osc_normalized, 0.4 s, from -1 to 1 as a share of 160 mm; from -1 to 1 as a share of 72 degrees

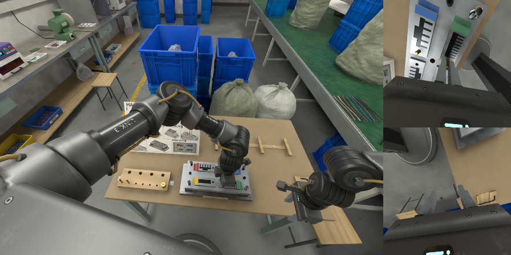R 363 -279 185, 0 0 -100, 100 9 0, 52. L 426 -32 120, 0 0 -100, -94 -33 0, 7. Base. Camera 125 22 800, 63 19 -75, 29 -96 0

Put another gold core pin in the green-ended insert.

[0.000, 0.000, 0.000, 0.000, 0.000, 0.000, 0.06, -0.001, 0.001, -0.065, 0.000, 0.000, 0.000, 1.00, 0.000, 0.000, 0.000]
